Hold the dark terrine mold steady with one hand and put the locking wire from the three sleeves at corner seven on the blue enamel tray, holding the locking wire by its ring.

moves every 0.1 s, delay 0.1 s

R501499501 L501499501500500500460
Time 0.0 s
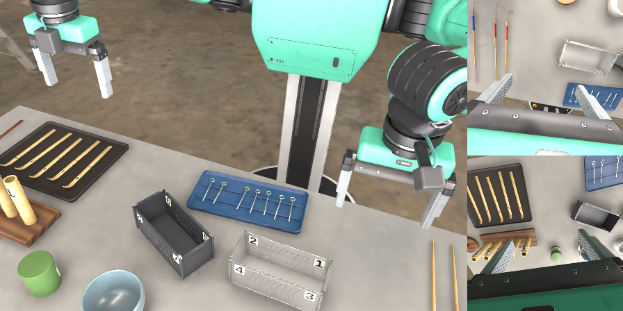C540 R435588399499600500594501466110e412547488 L561605340500600499406500534110e644562380

R502501500500502500500 L498500501501498500460
R504503499501506500500 L493501501502496499460
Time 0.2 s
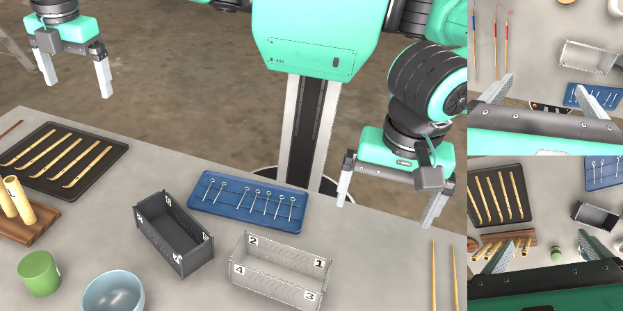C540 R435588399499600500594501466110e412547488 L561605340500600499406500533097e644562380

R507507498503511499500 L486503501504493499460
R510511496504516498500 L480505501505490498460
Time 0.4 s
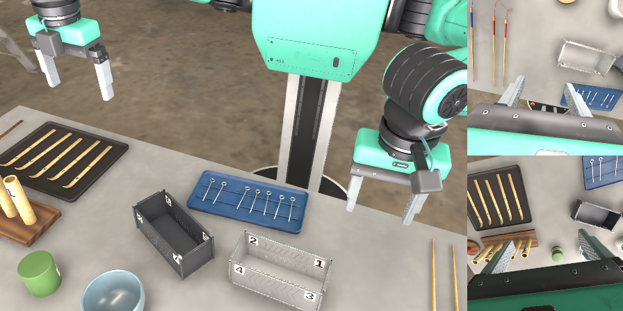C540 R436589398500600501592501461110e412547487 L559605340501600501405500530059e642562379

R512513495504518498500 L477506501506488498474
R512513495503519497500 L476506501506488499500
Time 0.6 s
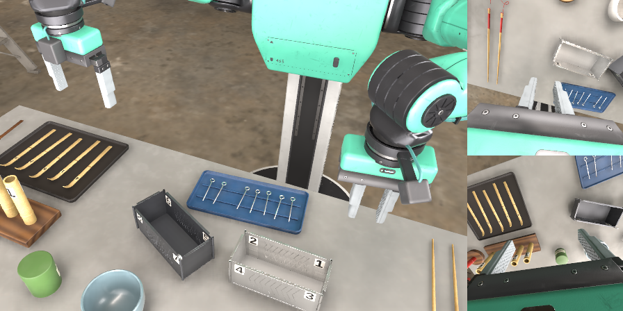C540 R438592397502600505586501450110e413547485 L554607340502600506403501522022e637562378

R512513496503519497500 L477505501506488499500
R513513496503519497500 L477505502507488499500
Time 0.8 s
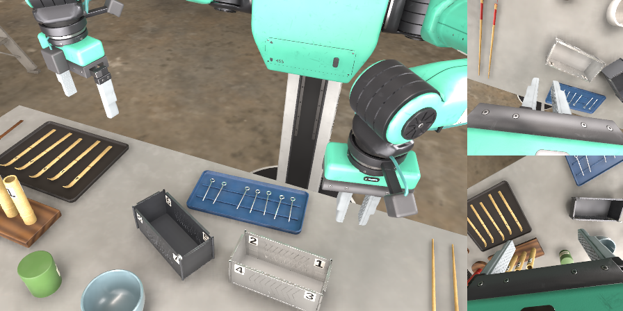C540 R440595396504600506579500438110e413548483 L549608340502599511401500514022e631563377

R513513495503519497500e504502489 L476505502507487500500
R513512494503519496500e504502489 L476506501506487500500
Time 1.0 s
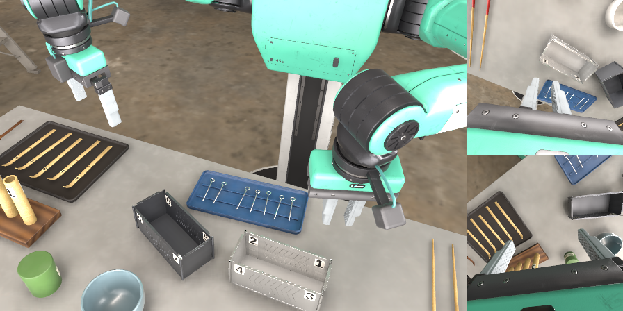C540 R443598395507599508569501428110e414549481 L544609340501599516400501505022e625564377

R513512495503519496500e503503491 L477506501506488500500
R513512495502519496500 L477506501506488501500
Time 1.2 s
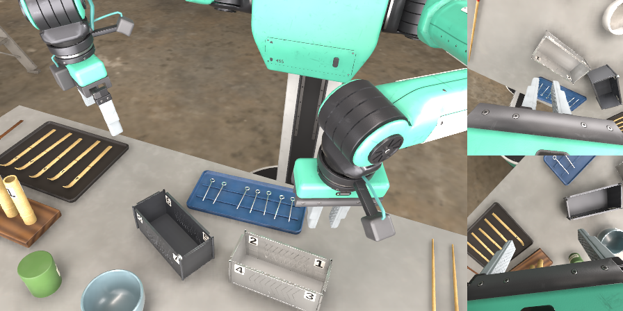C540 R445601394511599509559501419110e414549479 L539611340500598521400501495022e620565376

R512513494502519496500 L477505501507488501500
R513512494502518496500 L477505501506488501500
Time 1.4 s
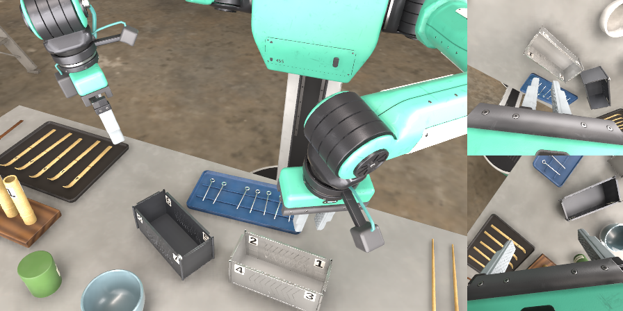C540 R448604392515598509547500412110e415550478 L534612339497597525401500486022e614567376

R513512494501518496500 L477506501506488502500
R513513494501519496500 L477506500506488502500
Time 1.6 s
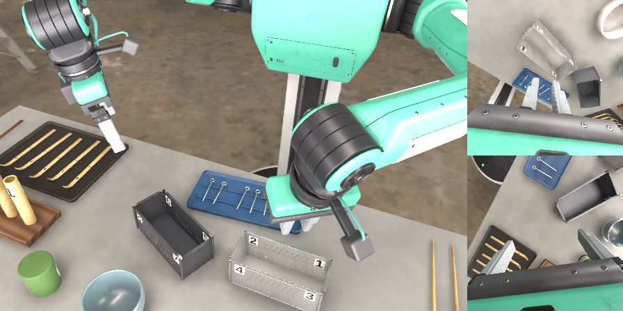C540 R450606391519598508535501406110e415551477 L528613339494595529402501478022e609568376

R513513494501519496500 L477505501506488502500
R513512493500519496500 L477505501506487502500
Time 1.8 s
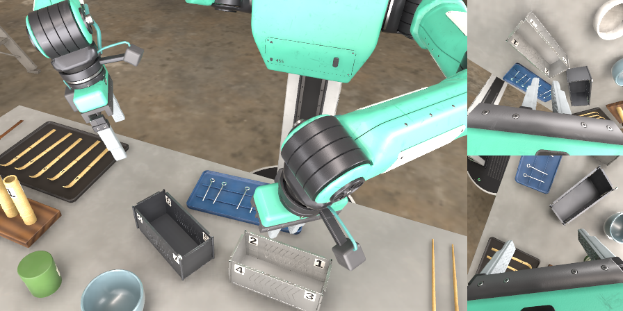C540 R453610389523597506521501402110e415553476 L523615339490594533405501469022e605570377

R512512493500519495500 L478505501506487503500
R512513493500519495500e500505498 L478505500506488504500
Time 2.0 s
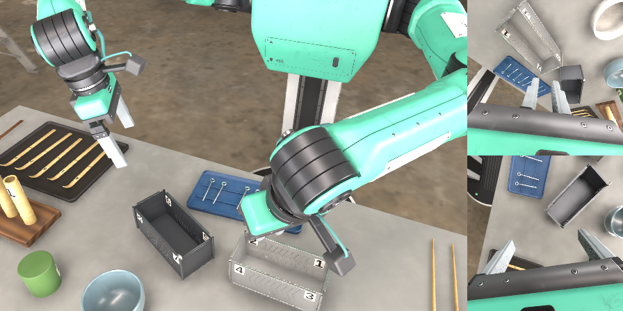C540 R455612388526596502508500400110e414554476 L518616339485592536408501460022e600572378

R512513493500519495500 L477506501506488504500
R511513493499518496500 L477507501506488503500
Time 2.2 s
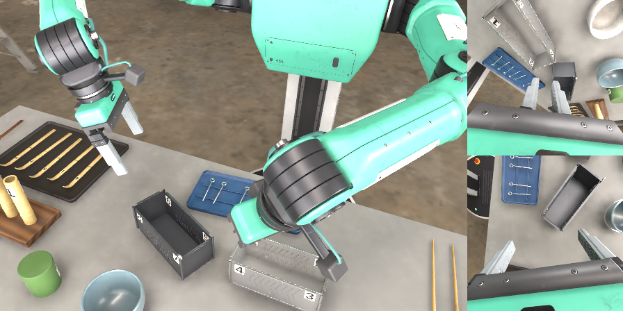C540 R457616386530595499494501400110e414555476 L513617339479590539412500453022e596574378

R510513493499519496500 L478506501505487503500
R510514494498519496500 L477506502505487504500
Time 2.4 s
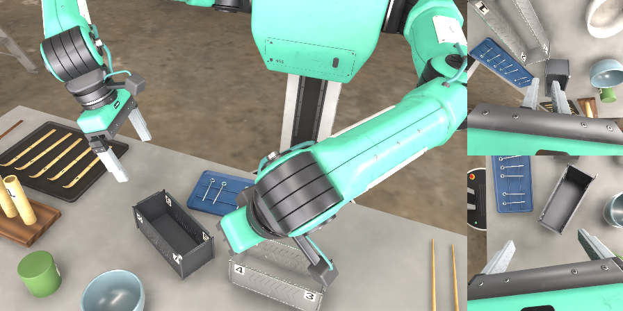C540 R459618384532594494480501402110e414556476 L508619339474587541416501445022e592576379

R510514494498519496500 L479508502505487505500
R510514493498518496500 L479509504505488505500
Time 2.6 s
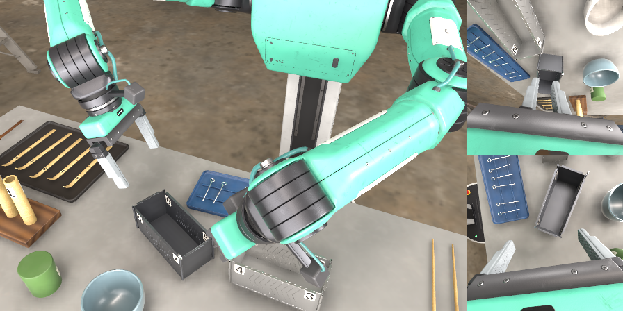C540 R461622383534593488467500406110e413558477 L503621339468585541422501437022e589577380

R509514492498519496500 L480509504505488505500
R508514493498519496500e499502501 L480510504504488505500
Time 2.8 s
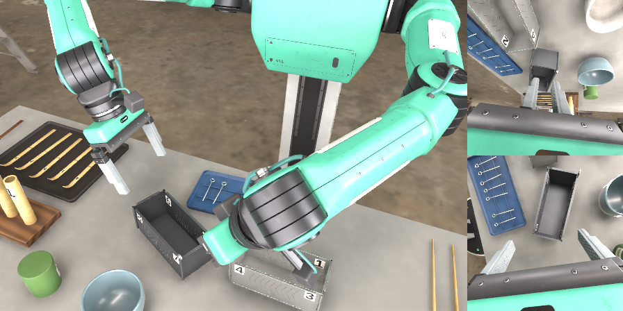C540 R463625381535592483454500411110e413559477 L498623339461582541428501431022e588580381

R507515494497519496500 L481511505504487505500
R506515494497518497500 L483513507504487506500
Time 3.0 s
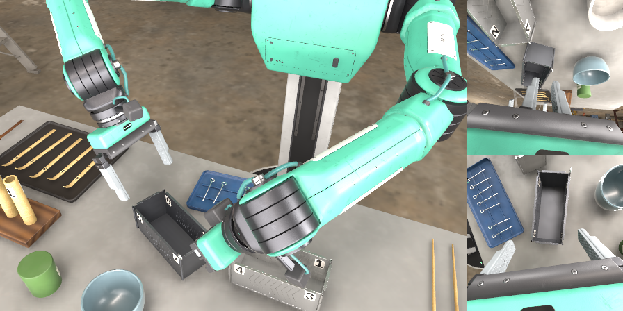C540 R464628380535591476442501418110e412559478 L494625340455580540434500425022e588582381

R505514496497516498500 L487512507504489505500
R504510496497513498500 L491510505503492504500
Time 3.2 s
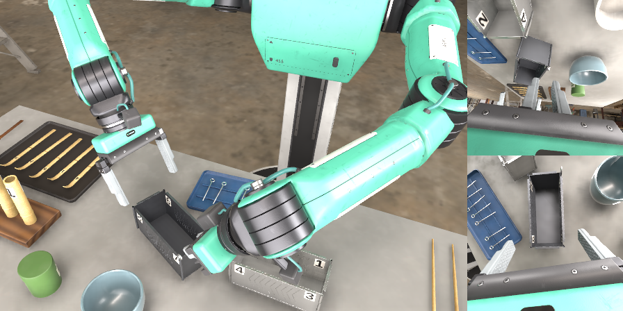C540 R465632378533590470432500426110e412560478 L490628341448577538441500419022e590586380

R502506498498508499500 L495506504501495503500
hold
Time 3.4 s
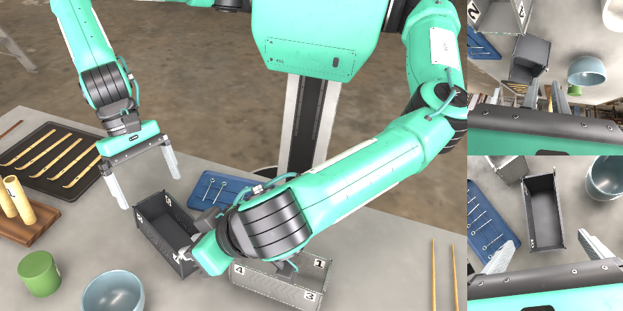C540 R466634377531588465426500433110e412560478 L488630342444575537445501416022e591588380

R501499501500500500500
hold
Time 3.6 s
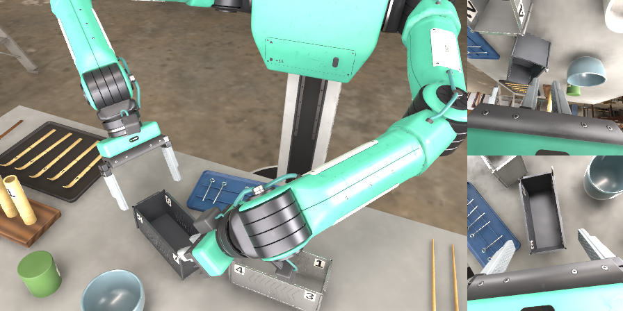C540 R466634377531588465425500434110e412560478 L488631342443574536446500416022e592589380

hold
hold
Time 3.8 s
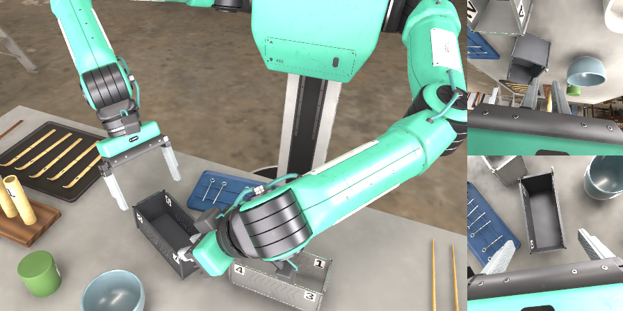C540 R466634377531588465425500433110e412560479 L488631342443574536446500416022e592589380

hold
R503498501 L503497502
hold
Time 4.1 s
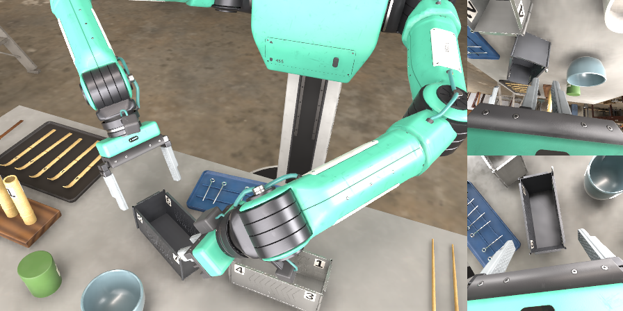C540 R466634377531588465425500433110e412560479 L488631342443574536446500416022e592589380

R502498501 L502498502
hold
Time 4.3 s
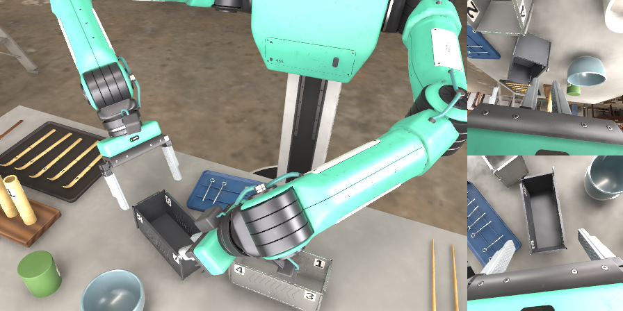C540 R466634378531588465425500433110e412560478 L488630342443574536446500416022e593589380

hold
R503505499 L501501502
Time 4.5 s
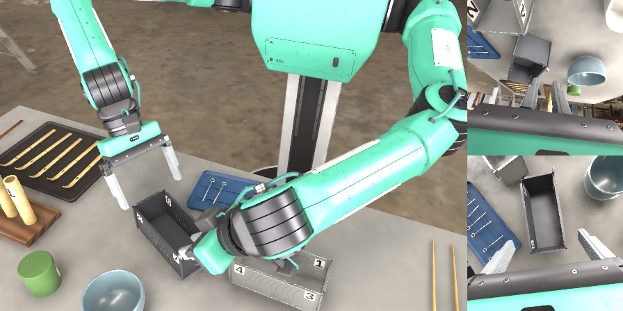C540 R466634378531588465426500433110e412560479 L488630342443574536446500416022e593589380

R506512496 L500503502
R508520493 L498506502
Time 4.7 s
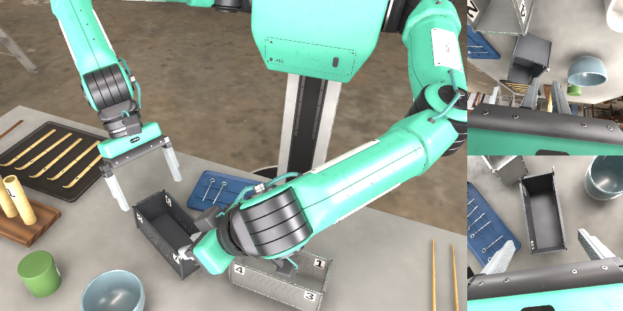C540 R467635377531588465426500433110e412560478 L488631342444574536446500416022e593589380

R509522491500501500482 L497508502
R509522492e507509483 L496509502
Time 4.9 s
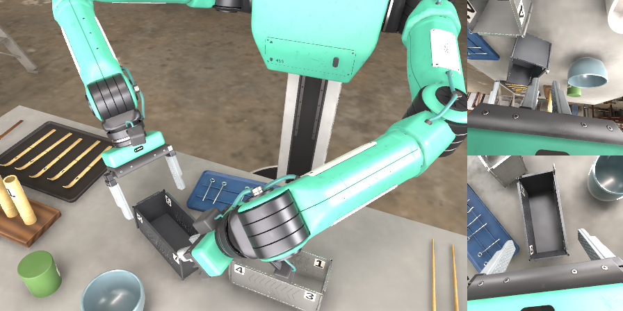C540 R468640375531588465426500433110e413562476 L487632343444574536446500416022e592590380

R508519493e507508484 L497508502
R507514495e506506487 L498506503
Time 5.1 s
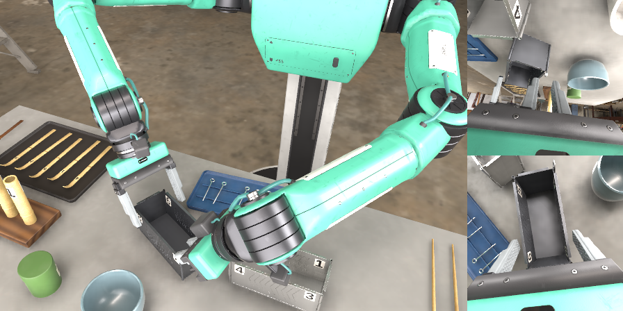C540 R470645373531588465425501434092e414564472 L486634343444574536446500416022e591591381

R505509497 L499504503
R503504499 L500502502
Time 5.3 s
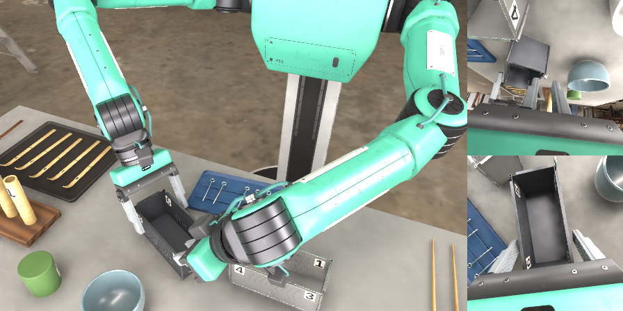C540 R471648372531588465425501434092e415565470 L485636343443574536446500416022e590592381

hold
hold
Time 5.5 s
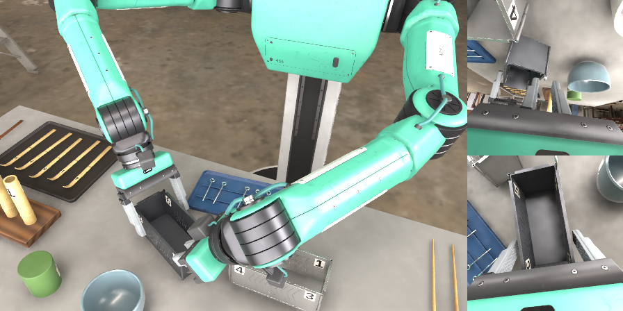C540 R471649372531588465425500434092e416565469 L485636343443574536446500416022e590592381

R501499501500500500481
hold
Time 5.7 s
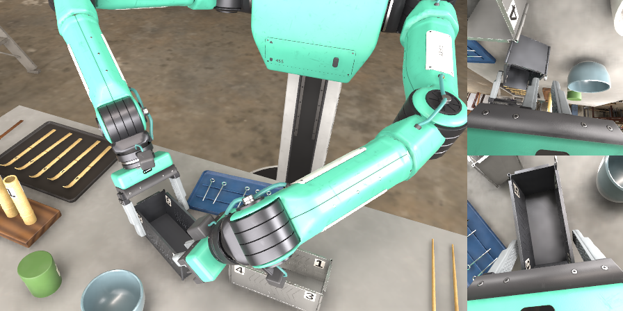C540 R471649372531588465425500434092e416565469 L485636343444574536446500416022e590592381

hold
hold
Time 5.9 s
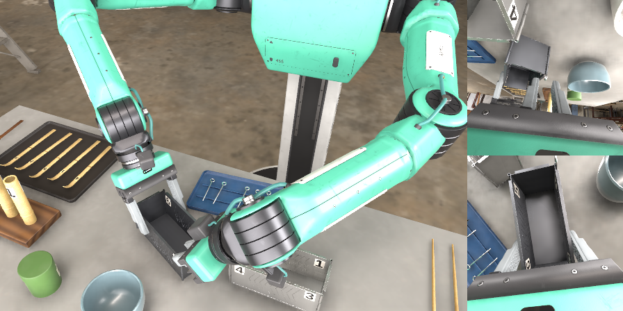C540 R471649372531588465425501434078e416565469 L485636343444574536446500416022e590592381

hold
R501499501500500500493
R501499501500500500504
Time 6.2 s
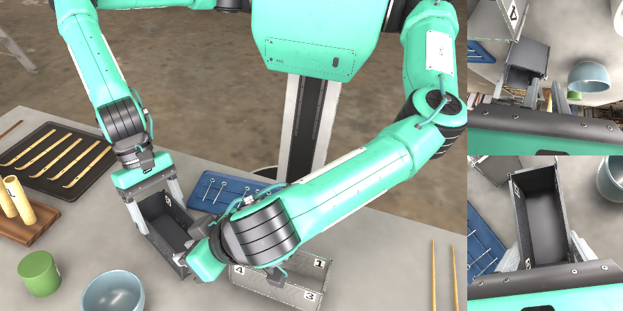C540 R471649372531588465425501434078e416565469 L485636343444574536446500416022e590592381

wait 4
L500501502
L498503503
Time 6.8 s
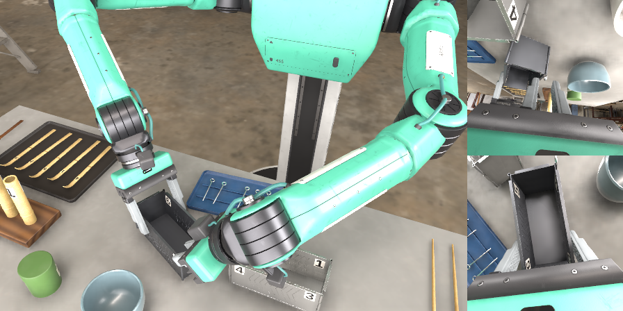C540 R471649372531588465425501434078e416566469 L485636343444574536446500416022e590592381

L496506505
L495507505501499500500
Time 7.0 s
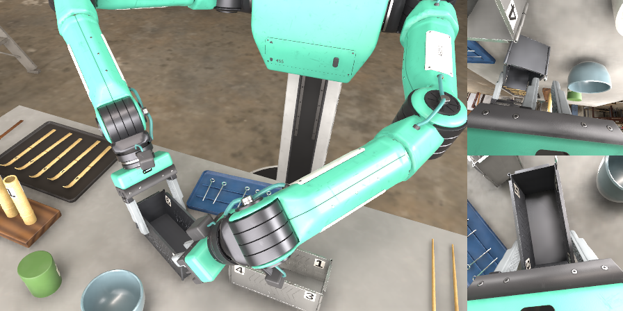C540 R471649372531588465425501434078e416566469 L484637343444574536446500416022e589593381

L496506505
L497503504
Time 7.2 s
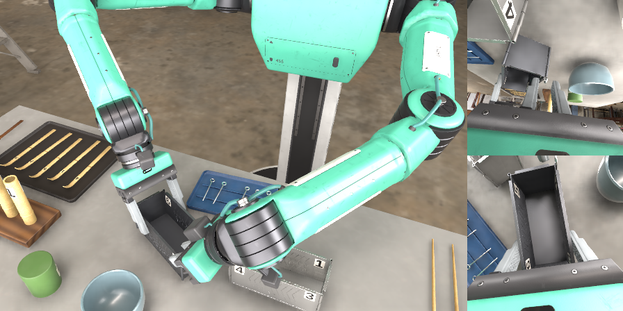C540 R471649372531588465425501434078e416566469 L483639344443574536446500416022e588594382

hold
hold
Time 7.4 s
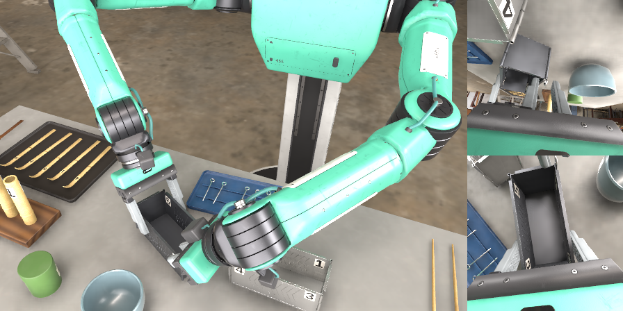C540 R471649372531588465425501434078e416565469 L482640345443574536447501415022e587594382

L502499501499500500478
hold
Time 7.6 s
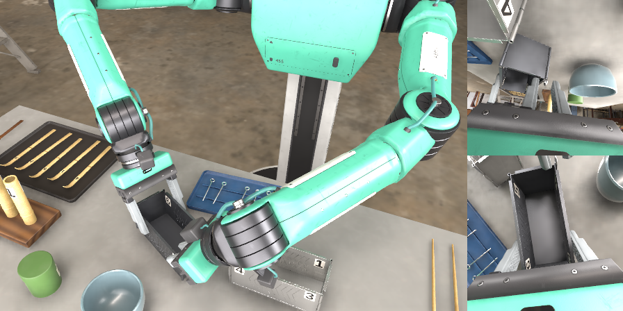C540 R471649372531588465425501434078e416565469 L482640345443574536447501415022e587594382

L502499501500500500500
hold
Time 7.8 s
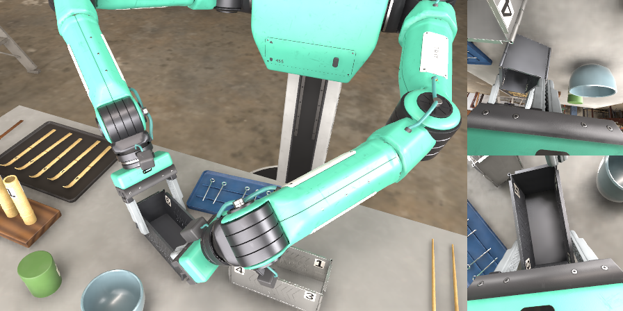C540 R471649372531588465425501434078e416566469 L482640345443574536447500415002e587594382

hold
hold
